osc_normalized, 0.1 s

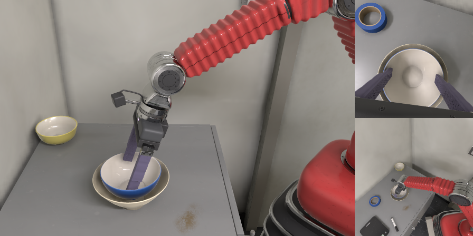R 442 569 99, 19 25 -95, 81 -59 1, 113. Camera -58 963 626, 57 -64 -51, -73 -68 3

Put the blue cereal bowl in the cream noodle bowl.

[0.002, 0.002, -0.024, 0.000, 0.000, 0.000, -0.99]
